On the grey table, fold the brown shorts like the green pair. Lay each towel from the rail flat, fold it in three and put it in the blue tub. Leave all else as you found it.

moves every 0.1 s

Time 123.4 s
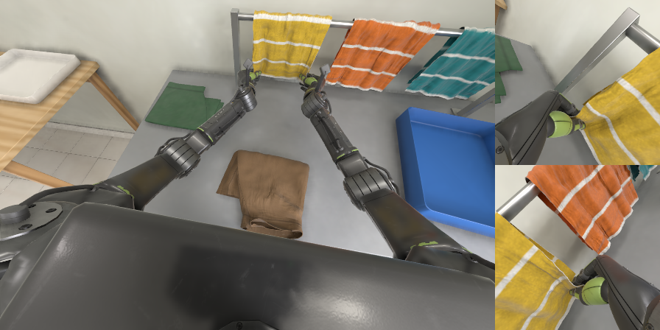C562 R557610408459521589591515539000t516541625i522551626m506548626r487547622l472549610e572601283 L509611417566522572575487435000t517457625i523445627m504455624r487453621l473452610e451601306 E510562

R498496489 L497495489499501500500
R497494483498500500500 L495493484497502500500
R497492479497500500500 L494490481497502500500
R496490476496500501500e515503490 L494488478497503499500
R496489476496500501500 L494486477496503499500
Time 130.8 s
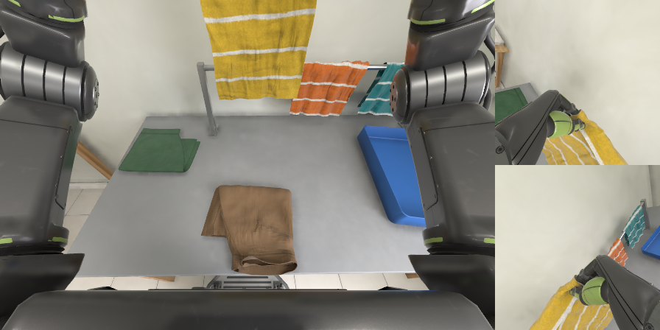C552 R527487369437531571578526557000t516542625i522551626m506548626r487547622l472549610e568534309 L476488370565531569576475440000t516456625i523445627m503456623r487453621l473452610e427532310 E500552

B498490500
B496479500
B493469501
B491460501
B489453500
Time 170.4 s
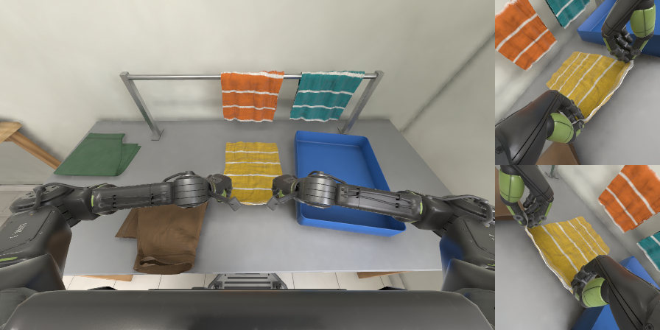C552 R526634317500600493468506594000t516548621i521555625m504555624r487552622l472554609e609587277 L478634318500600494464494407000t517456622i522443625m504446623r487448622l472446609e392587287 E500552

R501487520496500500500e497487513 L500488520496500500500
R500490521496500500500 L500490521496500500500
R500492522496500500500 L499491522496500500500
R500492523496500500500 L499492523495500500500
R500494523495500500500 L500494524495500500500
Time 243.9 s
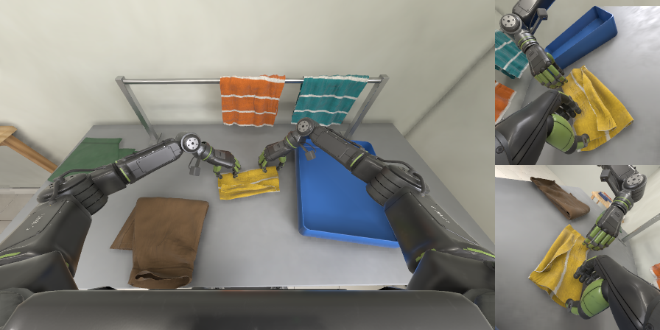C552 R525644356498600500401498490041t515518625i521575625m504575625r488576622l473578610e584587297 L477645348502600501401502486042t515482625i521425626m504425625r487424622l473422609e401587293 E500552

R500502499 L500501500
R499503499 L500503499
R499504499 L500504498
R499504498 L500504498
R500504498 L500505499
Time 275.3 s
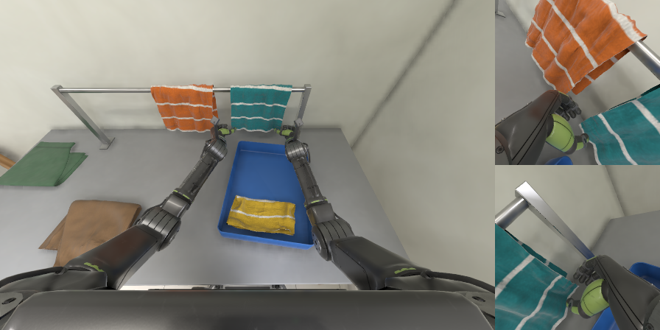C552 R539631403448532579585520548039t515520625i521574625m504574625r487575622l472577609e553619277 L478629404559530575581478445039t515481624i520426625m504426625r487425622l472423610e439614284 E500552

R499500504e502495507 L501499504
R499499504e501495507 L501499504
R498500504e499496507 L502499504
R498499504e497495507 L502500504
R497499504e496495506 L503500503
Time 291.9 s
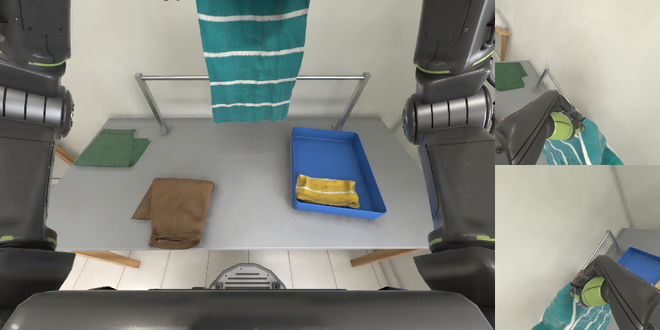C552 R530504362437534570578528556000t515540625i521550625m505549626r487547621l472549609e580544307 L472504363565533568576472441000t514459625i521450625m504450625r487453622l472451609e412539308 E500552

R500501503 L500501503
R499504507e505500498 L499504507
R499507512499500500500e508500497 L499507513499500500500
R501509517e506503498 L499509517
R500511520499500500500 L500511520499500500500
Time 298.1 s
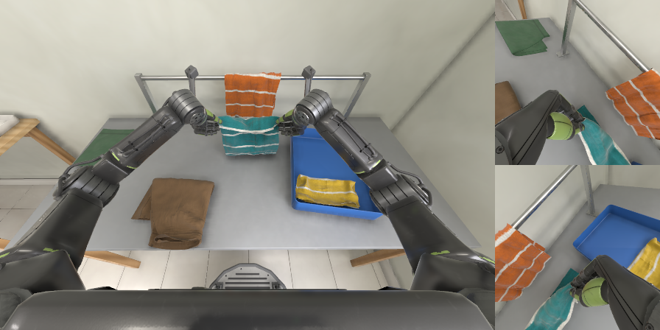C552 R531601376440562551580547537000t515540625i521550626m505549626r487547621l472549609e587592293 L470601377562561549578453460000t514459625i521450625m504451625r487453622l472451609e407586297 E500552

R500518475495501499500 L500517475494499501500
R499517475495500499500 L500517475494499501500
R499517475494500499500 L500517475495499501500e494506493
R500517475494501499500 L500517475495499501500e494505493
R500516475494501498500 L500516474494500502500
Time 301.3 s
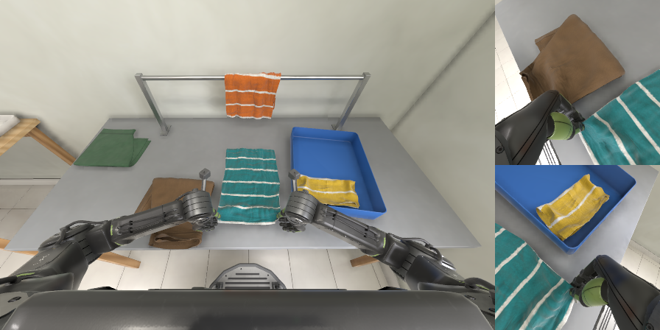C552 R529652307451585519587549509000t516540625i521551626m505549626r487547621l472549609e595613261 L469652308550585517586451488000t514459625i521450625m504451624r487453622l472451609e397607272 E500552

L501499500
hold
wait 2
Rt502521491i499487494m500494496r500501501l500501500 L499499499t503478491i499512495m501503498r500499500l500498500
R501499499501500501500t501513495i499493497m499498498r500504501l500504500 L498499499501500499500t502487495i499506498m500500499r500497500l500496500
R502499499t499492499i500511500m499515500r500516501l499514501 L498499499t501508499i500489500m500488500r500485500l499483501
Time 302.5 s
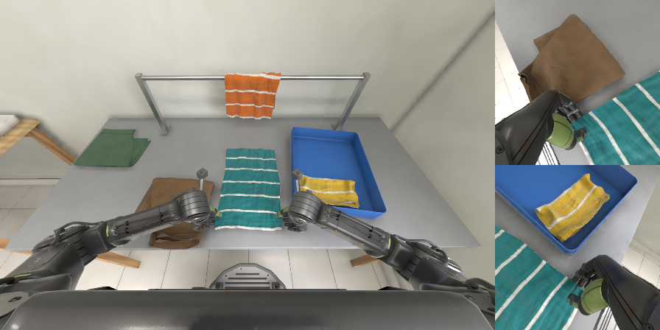C552 R531652307449584519586550509023t515527624i521566626m504566625r487566622l472567609e597612260 L468651309552584517586450487022t515472624i521434625m504435625r488437622l472433609e395606270 E500552

R502498499501500501500t500492500i500508500m500508500r500509500l501510500 L498498499t500509500i500492500m500491500r500490500l500490500
R502498500l500507500 L498498499m500495500r500492500
R502499500m500504500l500505500 L498499500
R502499500 L498499500500500499500i500498500
R502499499500500501500 L498499499
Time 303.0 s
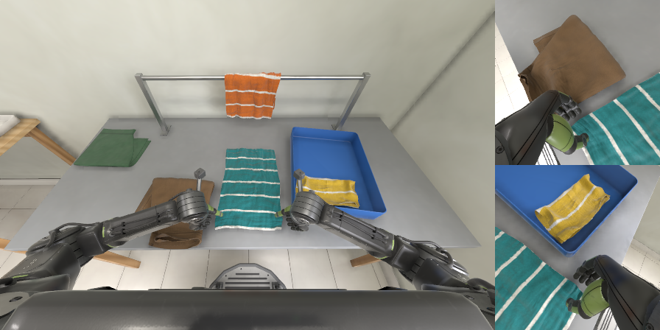C552 R532651308448583520586551510039t515520624i521574625m504574625r487575622l472577609e599611259 L467651309553583518585449487039t515480624i521426625m504426625r488425622l472424609e394606270 E500552

R502499499 L498499499
hold
R500499499501499500500
R500499499 L500499499
R500499499500500500500
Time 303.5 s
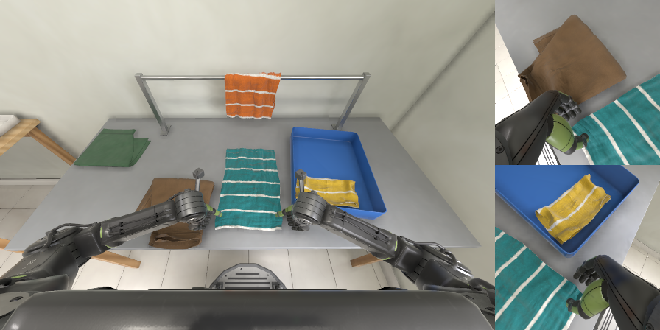C552 R532651307447583520585551511039t515520624i521574625m504574625r487575622l472577609e600610258 L466651309553583518585449487040t515481624i521426625m504426625r488425622l472424609e393605269 E500552

Rt500501500i500499500m500499500r500499500l500499500 L500498499501501500500t501499500r500501500l500501500
R501495501500497500500 L499495501501504500500t501494500i500502500m500501500
R501491504501494500500 L499492504501507500500t500499500i500499500m500499500
R502487507501490500500 L499487507501510499500t500496500i500502500m500501500
R502484508501487500500e510486510 L498484508500513499500t500502500i500500501
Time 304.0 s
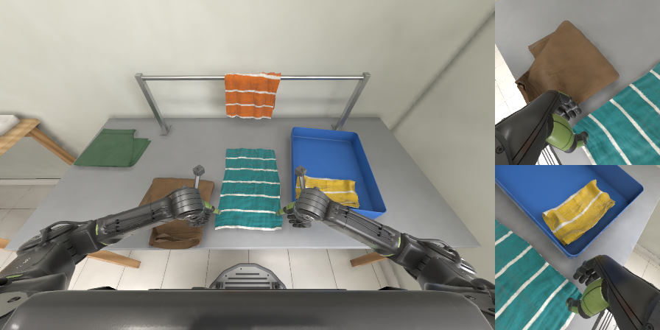C552 R533648309446583516584551518037t515520624i521573625m504573625r487574622l472576609e601608260 L466648311555582514583448478036t515477624i521426625m504426625r488426622l472424609e391603270 E500552

R502483509501484501500 L497483509501515500500t500502500i500501500
R502485509501483500500 L498485509502517501500
R501488508504484496500 L499488508504516504500
R500491506507486493500 L500491506506514507500
R500492505508487491500 L500492505508513509500e502493511
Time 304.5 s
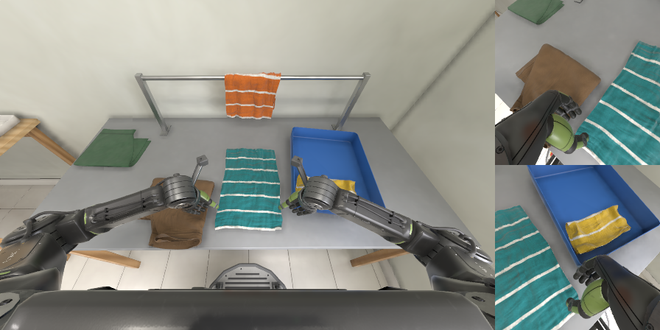C552 R533641314448585504577545545037t515521624i521573625m504573625r487574622l472576609e605602265 L465641315552585502575455452037t515479624i521427625m504427625r488426622l472424609e389597274 E500552

R500493505508488491500 L500492505509512509500
R500493505509488491500 L500493505509512509500
R499494505509487491500 L501494505509512509500
R499495504509487490500 L501495504509512509500
R500495504509488491500 L501496503508513510500
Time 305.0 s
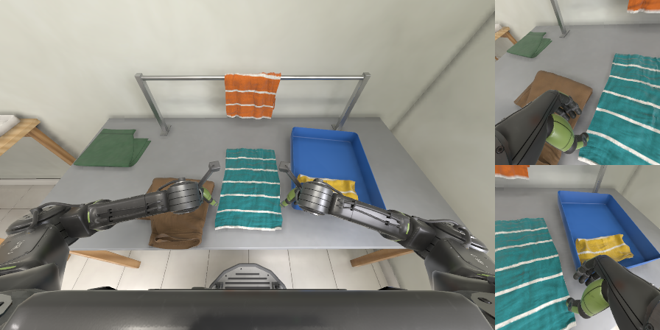C552 R534638317463593508569522569037t515521624i521573625m504573625r487574622l472576609e604600269 L465638318537593507567478429037t515479624i521427625m504427625r488426622l472424609e390594278 E500552

R500496503509488491500 L501496502508513510500
R499497501509488491500 L501496502509512509500
R499497500508488491500 L500497501509512509500
R499498500508487491500e502493504 L500498500508513509500
R499499499506486492500 L501499499506514508500
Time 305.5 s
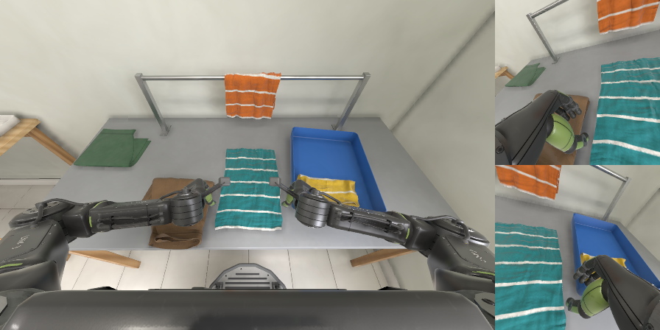C552 R534637318478596516553498585037t515521624i521573625m504573625r487574622l472576609e605598270 L464637320522596515549502413037t515479624i521427625m504427625r488426622l472424609e390593280 E500552

R498500499503485493500 L502500499503515507500
R497501497500484493500 L503501497501516506500e494489502
R496502496500483494500 L503502496500517506500
R495503495500483494500 L504503496500516506500
R493504495500484494500 L505504494500516506500
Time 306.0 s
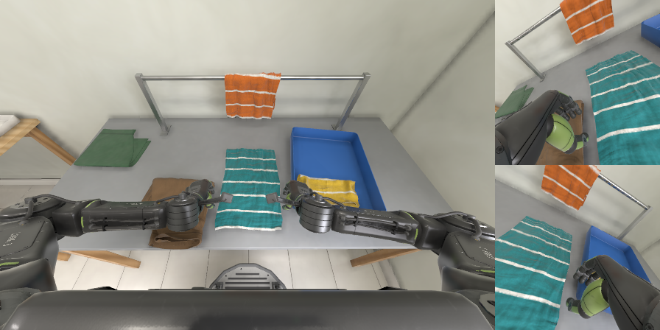C552 R533639317487598512523491597037t515521624i521573625m504573625r487574622l472576609e608594271 L466639319514598512520509402037t515479624i521427625m504427625r488426622l472424609e388589280 E500552

R492504493500483494500 L506505493500517507500
R492505492500483494500 L506506492499517507500
R492507491500484494500 L507506491499516506500
R492508490500485495500e500497503 L507508490500515505500
R491511485499486496500e500499501 L509512486500514503500
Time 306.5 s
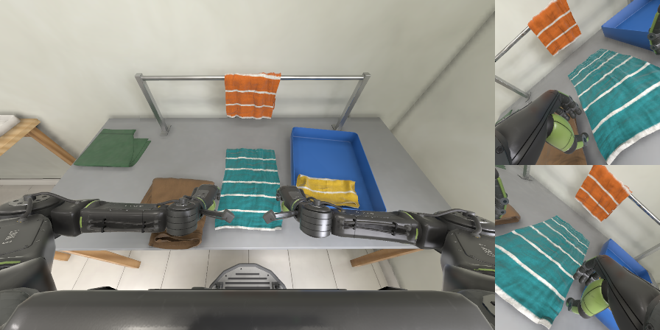C552 R528643313495599509491491599037t515521624i521573625m504573625r487574622l472576609e609592272 L469643314505600508487509401037t515479624i521427625m504427625r488426622l472424609e387587281 E500552

R490515480499487497500e499503498 L510515482499513502500
R488518476499488498500 L511517480499512502500
R489518477499489499500 L511518480499510502500e505507502
R491515481499492499500 L509515483499508501500
R494510486499495499500 L506510488500506501500
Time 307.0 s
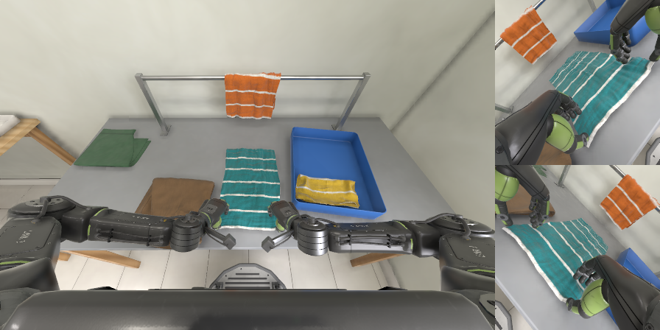C552 R523652302498600506470494595037t515521624i521573625m504573625r487574622l472576609e607596270 L474652305502600506467506406037t515479624i521427625m504427625r488426622l472424609e389591281 E500552

R497505492500497500500 L503505493
R499501497
hold
hold
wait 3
R500500500
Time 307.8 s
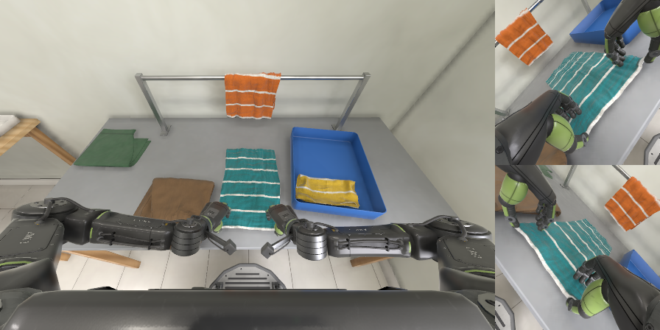C552 R522653300498600506468494594037t515521624i521573625m504573625r487574622l472576609e607597269 L475653303502600506464506407037t515479624i521427625m504427625r488426622l472424609e390592281 E500552

hold
hold
hold
R500501499 L500501499
R500503499 L500503499
R500505499 L500506499
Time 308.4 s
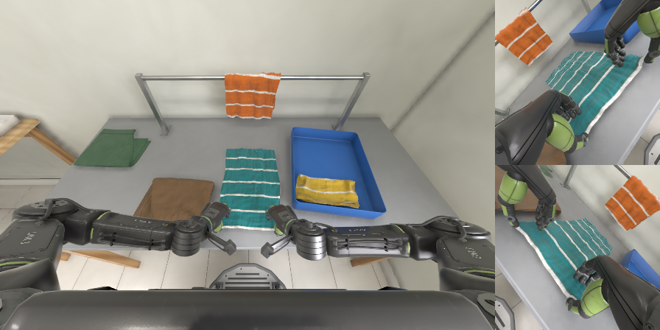C552 R522655301498600506468494594037t515521624i521573625m504573625r487574622l472576609e607597269 L475654303502600506464506407037t515479624i521427625m504427625r488426622l472424609e390592280 E500552

R500507499 L500508498
R500508499 L500508498
R500508499 L500508499
R500507500 L500506499
R500504500 L500504499
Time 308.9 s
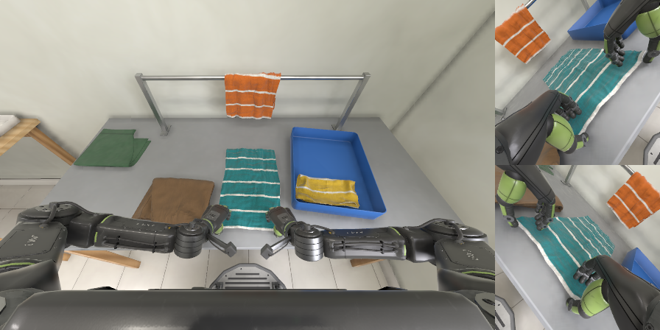C552 R522659301498600506468494594037t515521624i521573625m504573625r487574622l472576609e606598268 L475659303502600506464506407037t515479624i521427625m504427625r488426622l472424609e390594279 E500552

R500501499
L500500499
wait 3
R500500500 L500500500
R500502500 L500501500
L500502499
R500503499 L500502499
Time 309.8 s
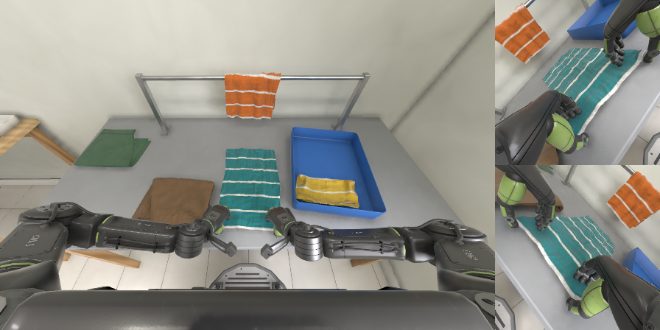C552 R522660301498600506467494594038t515520624i521573625m504573625r487574622l472576609e606599268 L475660303502600506464506407037t515479624i521427625m504427625r488426622l472424609e391594279 E500552

hold
R501502500
Rt501500500 L500501500500500500500
hold
R500501499
Rt501501500 Lt501500501
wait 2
Rt501500500r500497500l500497500 L499502499t501499500r500503500l501502500
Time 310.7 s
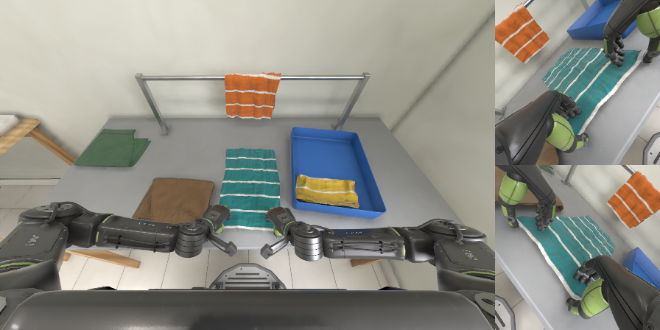C552 R522660301498600506467494594038t515520624i521573625m504573625r487574622l472576609e606599268 L475660303502600506464506407037t514480625i521427625m504427625r488426622l472424609e391594280 E500552

R500502500t501505500i500497500m500499500 Lt501494499i500502500m500501500
Rt501512498i500493499m500497499r500498500l500498500 Lt501488497i500505499m500503499
Rt502520496i500490498m500495499 L500501500t502483496i500508499m500504499l500501500
R500501501t501515496m500495499r500498500l500498500 Lt501490498i500505499r500502500l500503500
Rt501511497i500494498m500495499r500495500l500495500 Lt501490498i500506499m500504500
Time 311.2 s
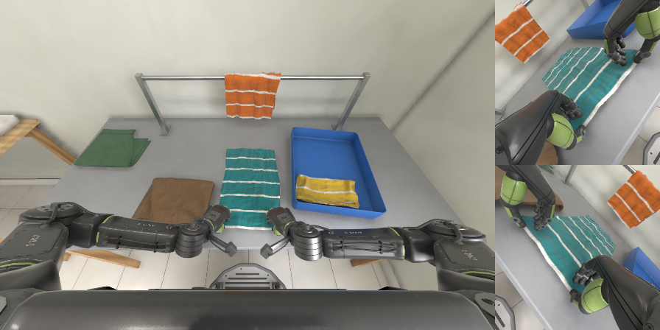C552 R522660301498600506468494594013t516538621i521563624m504568624r487570622l472572609e606599268 L475660303502600506464506407017t516465622i521435624m504431624r488430622l473428609e391594279 E500552

R500500500t500507498i499494499m500495499r500492500l500492500 L500500500t500495499r500506500l500506500
R499501500t500506499 L500500500t499509503i500496501m500498501
R499502500i500496500m500497500r500495500l500495500 L501501500t499503502i500500501m500500501r500506500l500505500
Rt500500501i500499501r500497500l500497500 Lt500495499i500504500m500502500
Rt499497502i500501501r500497500l500497500 L499503499t501492498i500507499m500504499
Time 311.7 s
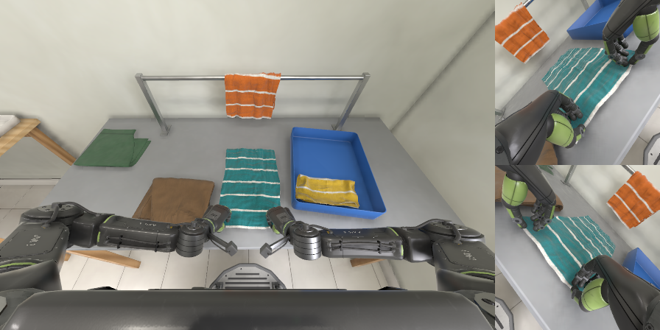C552 R522661302498600506468493594002t517542620i520557623m504563623r487561622l472563609e606599268 L476660304502600506464506407011t516461622i521438624m504433625r488437622l473434609e391595280 E500552

Rt499495502i500502501m500499501r500497500l500497500 Lt501495499m500504499r500502500l500502500
Rt499494502i500503501r500497500 L499501499t500501501i500501500m500502500r500502500l500503500
Rt499494502m500499501l501498500 L499501499t499505502i500498501r500502500
Rt499494502i501503501m500500501 L499502499i500498501r500502500l500502500
Rt499494502i501503501r500501500l500501500 Lt499505502
R500503499t499493502i500504501m500502501r500503500l500502500 L499502500t500503501l500501500
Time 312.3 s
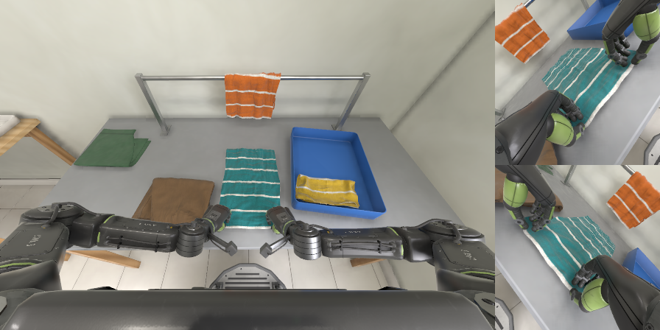C552 R522660302498600506468493594007t516539622i521559624m504562624r487558622l473560609e606599268 L476660304502600506464507407008t516460622i521440624m504435625r488440622l472438609e391595279 E500552

Rt499499501i500501501m500500501r501500500l499500500 Lt500497500i500502500m500503500
R501502499t500505499i500497499m500499500r500499500l500499500 L500502500t501491497i500506498m500504499r500501500l500501500
R501502499t501510497i500494498m500497499 Lm500504499l500501500
Rt501512496i500493498m500496499r500499500l501499500 L499501500t501492497i500505499m500504499r500502500l500502500
R500501499t501510496r500499500 Lt500494498i500504499
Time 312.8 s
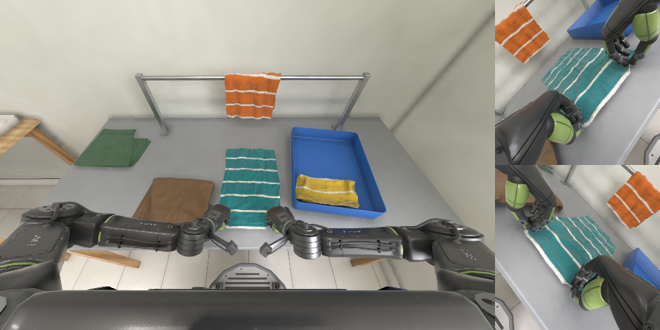C552 R521660302498600506468493594000t517543621i521557623m504561624r487558622l472560609e606599268 L476660304502600506464506407000t516454620i521444623m504439624r488441622l472439609e391595279 E500552

R500501499i500495499m500497500l500499500 L500501500t501494498m500503500
R500502500t500509497r500499500l500499500 L500502500t501493498i499505499r500502500l500501500
Ri499495498r500499500l500499500 Lt501493497i499505499m500502500l500502500
Ri499494498m500497499r500498500l500498500 Lt501492497i499506499
R501501500t500509496 L499502500i500506498m500502499r500502500l500502500
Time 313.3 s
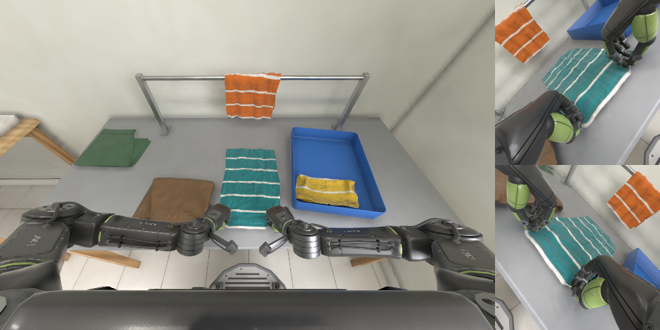C552 R521660303498600506467493594000t517545621i521556624m504558623r488556622l472558609e606599269 L476660305503600506464507407000t515454621i521445624m504443624r488444622l472442609e391595280 E500552

L499502501t501491497
R501502501r500499500 Li500506498m500502500l500501500
Lm500502500
Rm500498500 Lt502490496i499507498r500501500l500501500
Ri500493498 Lm500503499
Rl500499500 Ll500501500
Rt501509497 Lr500501500
Rr500499500 Li500508497l500501500
R501501499t501510496m500498499 L499501500
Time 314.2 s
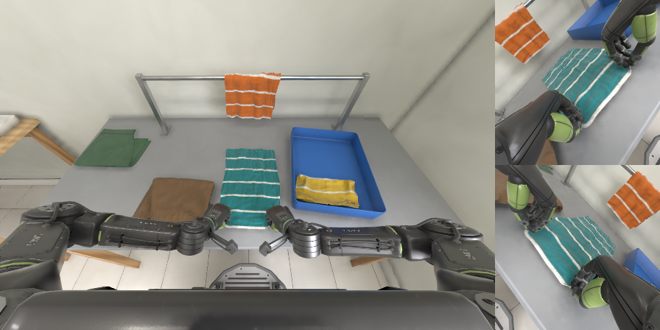C552 R521660303497600506467493594000t517545621i521556624m504557624r488555622l472557609e606599269 L476660305503600506464507407000t515454621i521446624m504444624r488447622l472445609e391595280 E500552

R501497500499500499500i500493498m500497500l500499500 L499497500499500501500
R502492501499500498500t500510496r500499500 L500492501t502489495
R502485502498500498500 L501485503498500502500
R502480504498500498500i499492497m500498499r500499500l500499500 L501480505497500502500t502490496
R502477509497500499500t502508497i499491497r500499500l500498500 L501476509497500501500
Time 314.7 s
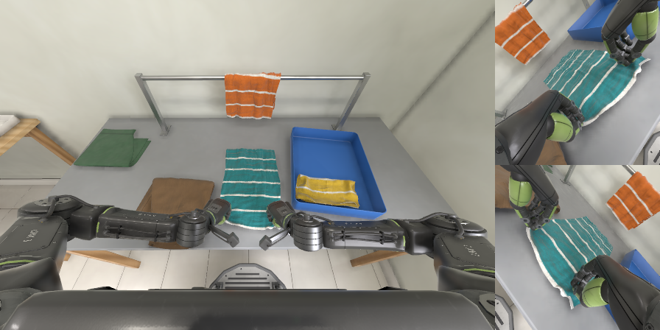C552 R522654304500600503467497594000t515549620i522556625m504554624r488553622l472555609e606597271 L476653307500600502464502407000t515452621i522445624m504444624r488447622l472445609e391592282 E500552

R501476512496500499500t502508497r500499500 L500476512496500501500
R500480512496500500500t500493504i499497501m500498502r500495500l500495500 L501481512496500501500m501503499r500501500
R500490506t500494504i499496500r500498500l500499500 L501491506l500501500
Ri500494500m500497501
R500499498t501502499i500494498m500499499
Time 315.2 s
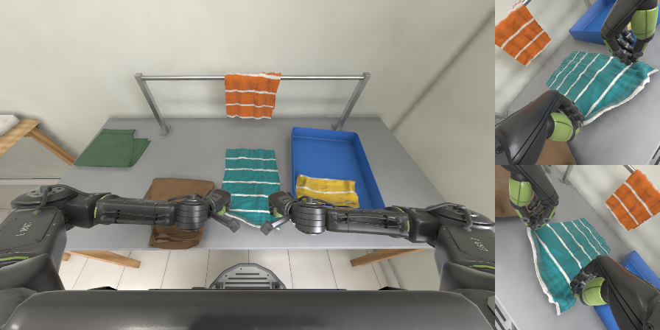C552 R522647308500600498467502595000t515543624i521553626m504552625r488550622l472553609e606592275 L476647310499600498464498407000t515452621i522445625m504444624r488448622l472446609e391587286 E500552

R500499499t501503499m500499499
R500500499t501501499i499498499m500501500r500502500l500502500
R500500498t501497501i500502500m500503501r500505500l500504500
R499502496501500500500t500487501i500510500m500512501r500511500l500511500
R499503495t500483501i500512500m500512500r500515501l500515500
